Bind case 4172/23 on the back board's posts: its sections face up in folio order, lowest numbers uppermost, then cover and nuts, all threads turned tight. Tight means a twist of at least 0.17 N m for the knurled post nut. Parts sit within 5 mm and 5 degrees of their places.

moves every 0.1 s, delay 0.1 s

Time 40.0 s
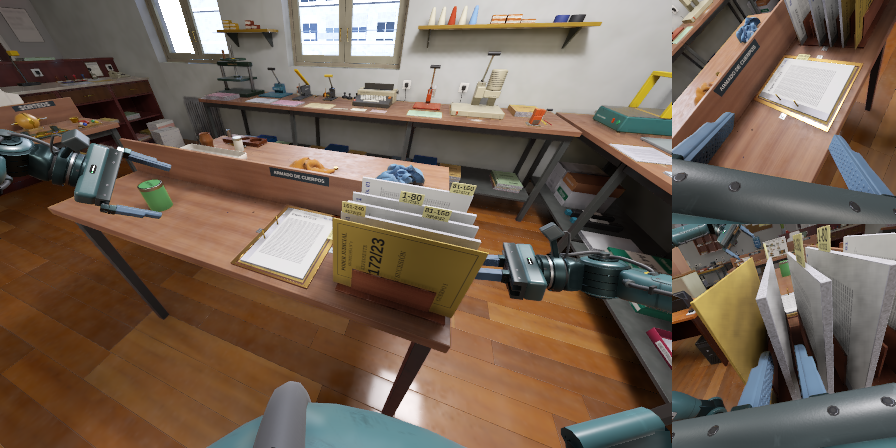C538 R566597334410526534535500593026e633546252 L402569366569557544506556417110e380544270 E490538

hold
R500500500500501500474
hold
R500500500500500500500
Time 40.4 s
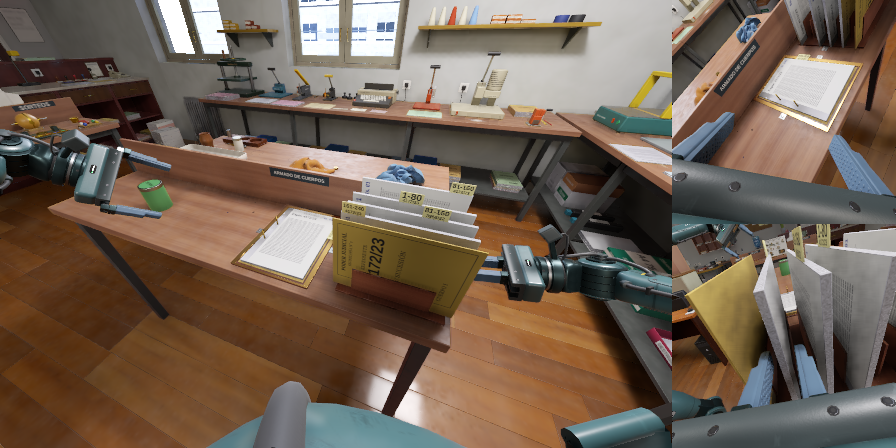C538 R566597334410526535536500593026e633546251 L402569366569557544506556417110e381544270 E490538

hold
R500500500
hold
hold
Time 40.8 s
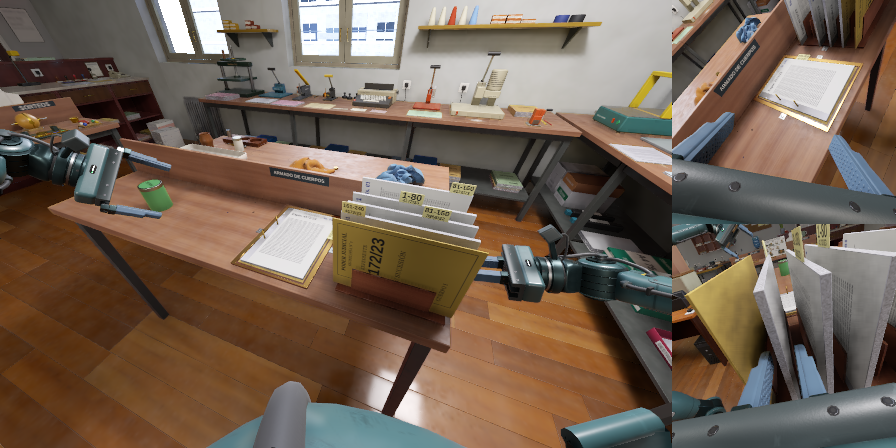C538 R566597334410526535536500593018e633546252 L402569366569557544506556417110e381544270 E490538

hold
hold
hold
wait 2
R500492500
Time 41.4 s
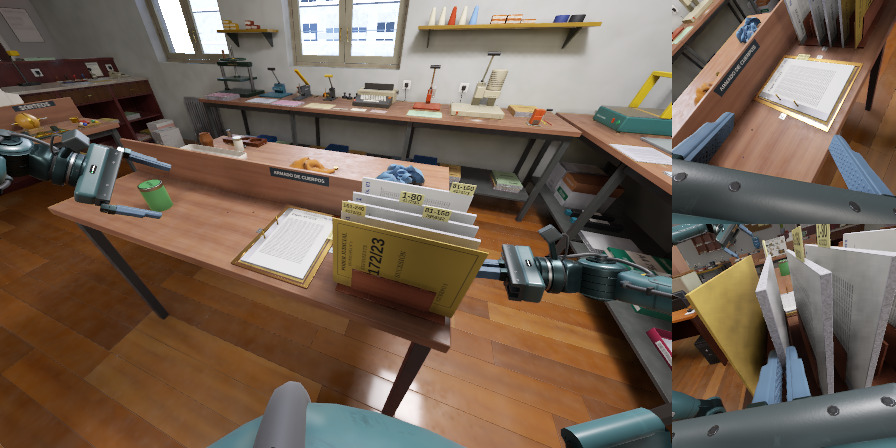C538 R566597334410526535536500593007e633546252 L402569366569557544506556417110e381544270 E490538

R500482500
R499465500
R499451500
R499441500e500502481
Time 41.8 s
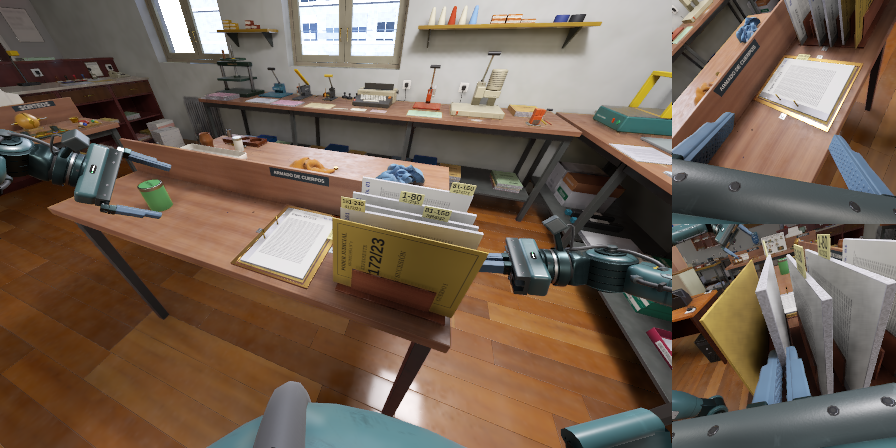C538 R566588334411528535536500593007e634545246 L402569366569557544506556417110e380544270 E490538

R500439499e500504485
R500439499
R500442500
R499441500
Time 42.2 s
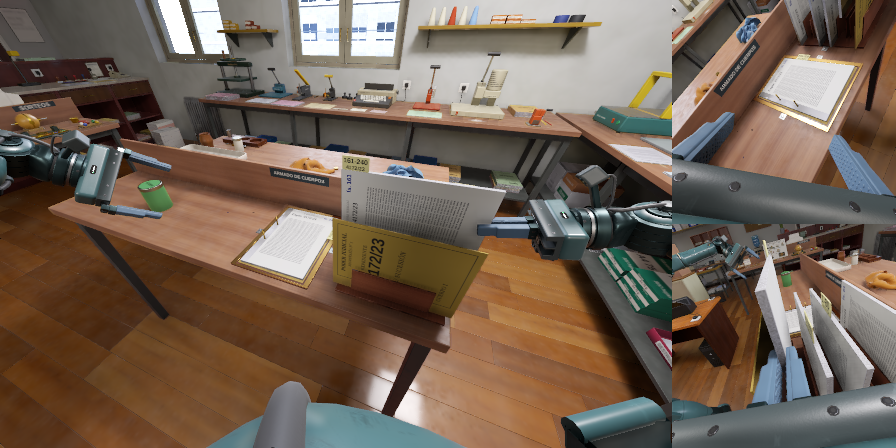C538 R567564334411528535536500593007e634546242 L402569366569557544506556417110e380544270 E490538

R498441501501500503500
R495445502501500504500
R490450504500501505500
R482460508499503508500
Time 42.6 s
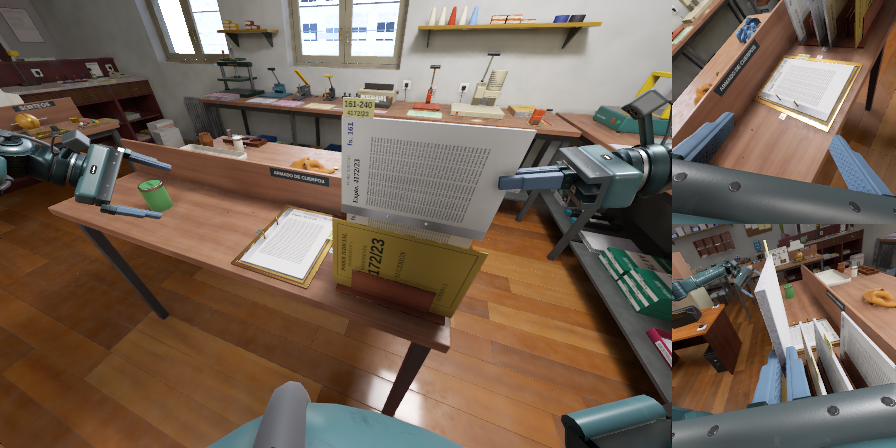C538 R565540335410527535536500593007e634544245 L402569366569557544506556417110e380544270 E490538

R474468512499505510500
R464479516499506512500
R457487519498508514500
R452494522497509516500
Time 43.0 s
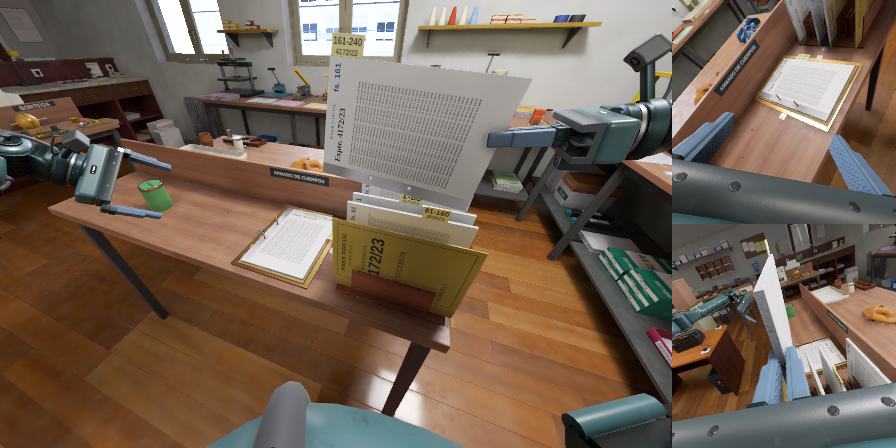C538 R553529340410515541542508590007e633543254 L402569366569557544506556417110e380544270 E490538

R449497523497509516500
R449499524497509516500
R448500524497510516500
R448500524497510516500
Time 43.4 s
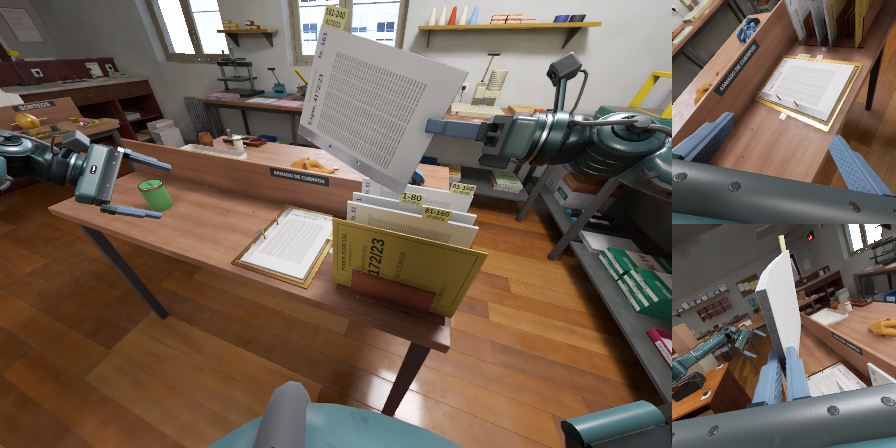C538 R532527350415497552550523583007e629542270 L402569366569557544506556417110e380544270 E490538

R448498523497509516500e473497555
R448498523497509516500e466505558
R449502524497509516500e460511557
R449499524498509516500
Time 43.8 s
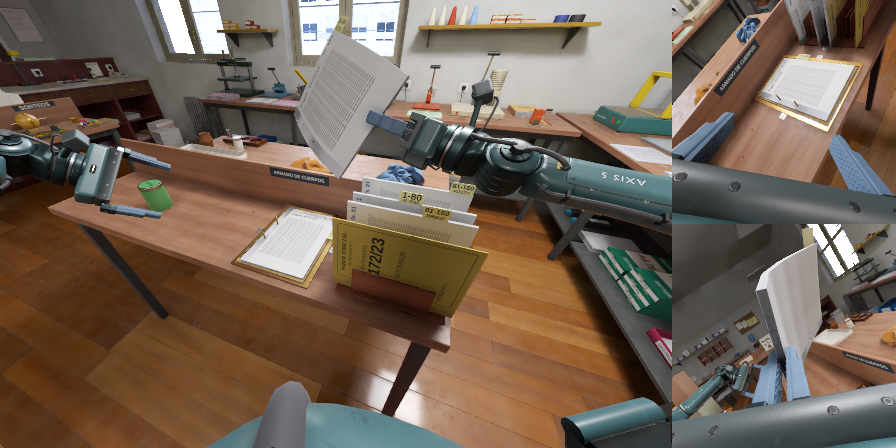C538 R510527360425481564554540574007e616542293 L402569366569557544506556417110e381544269 E490538

R448500523498509516500
R449500523498509515500
R449500523498509516500
R449500523498509516500
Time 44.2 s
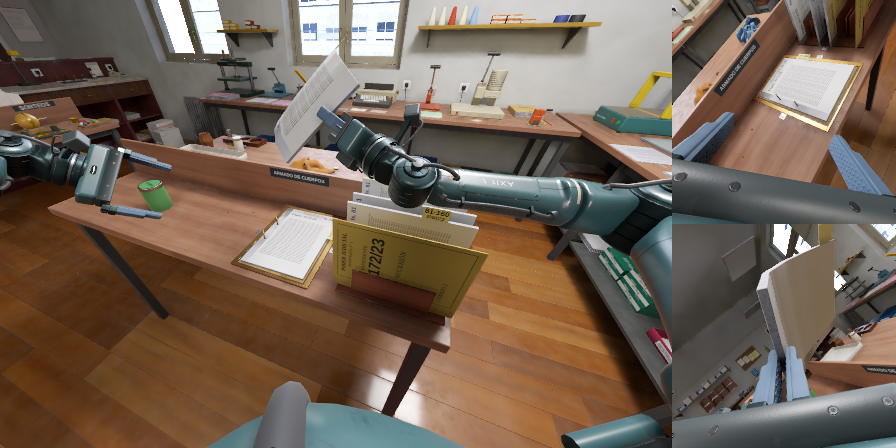C538 R488527370441469575552556564007e591549312 L402569366569557544506556417110e381544269 E490538

R449500522498509516500e429519523
R452502520498509515500e428517515
R455505517498509515500e430518507
R461511514497509515500e435517500
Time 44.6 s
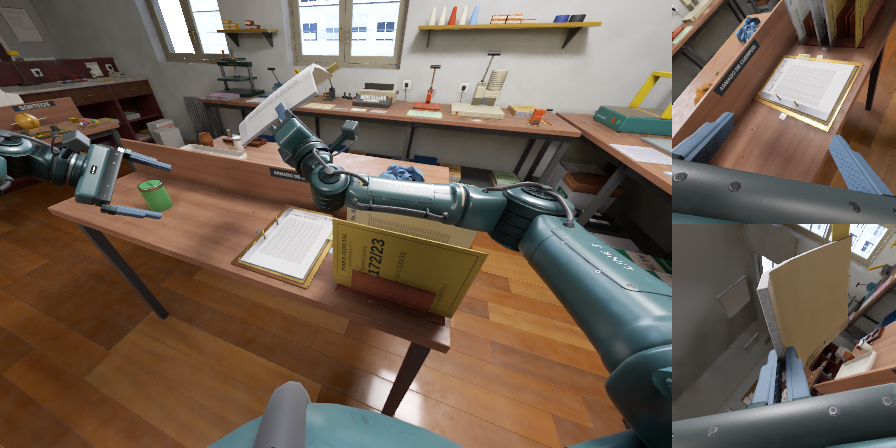C538 R468528379460462583545571554007e561556320 L402570366569557544506556417110e381544269 E490538

R467516510497508515500
R474522505497508514500
R481528501496508514500
R487533497495507514500
